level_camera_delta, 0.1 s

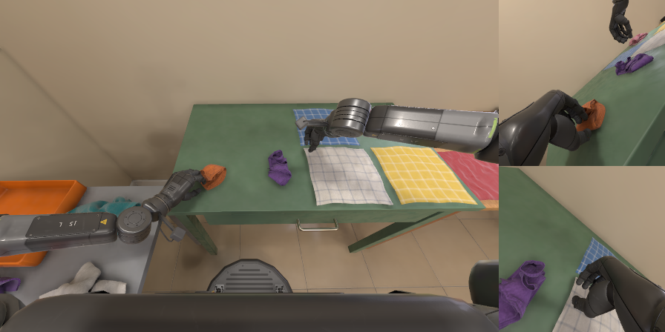R 214 446 428, 1 100 0, -1 0 100, 20, tips 15 29 124, 21 64 125, 4 65 125, -13 65 121, -28 67 109. L -170 517 304, 26 83 50, -37 56 -74, 16, tips 15 -31 124, 21 -62 126, 4 -63 126, -13 -63 121, -27 -65 109. Base. Head 0 52. Camera 1413, 0 80 60, 100 0 0

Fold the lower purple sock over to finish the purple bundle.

R500500500500500500499t500500500i500500500m500500499r500500500l500500500 L493486493495499502500t500501500i500499500m500499499r500500500l500500500 B500500500
